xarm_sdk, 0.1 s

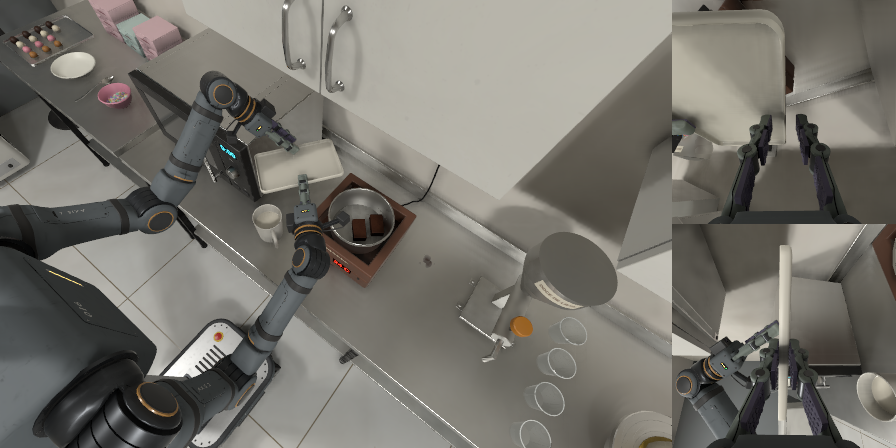R 602 -64 1200, 71 69 -15, -4 -17 -98, 10. L 681 49 1203, 44 -45 -77, 61 79 -12, 30. Camera 262 -368 1860, 40 23 -89, 60 -79 7
right.set_servo_cartesian([602.1, -63.7, 1199.5, -98.4, -5.3, -45.0])
right.set_gripper_position(83)
left.set_servo_cartesian([681.0, 48.9, 1202.6, -171.5, 38.6, 147.7])
left.set_gripper_position(242)

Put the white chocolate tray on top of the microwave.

right.set_servo_cartesian([601.9, -63.6, 1199.7, -98.3, -5.3, -45.1])
right.set_gripper_position(0)
left.set_servo_cartesian([681.1, 48.5, 1202.6, -171.5, 38.5, 147.7])
left.set_gripper_position(2)
